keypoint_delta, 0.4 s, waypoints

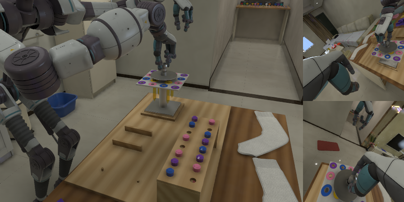R 54 330 999, -2 100 0, 67 1 74, 18, tips 21 31 153, 24 83 155, 9 55 87. L 160 225 1294, 1 100 0, -63 1 78, 17, tips 22 -32 153, 23 -85 155, 9 -54 93. Base. Camera 571, 0 45 89, 100 1 0

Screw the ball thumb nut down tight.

R500500500510501511491500489t481511500i518490500m500500500 L500500500504501496498501503t500500500i500500500m500500500 B500500500
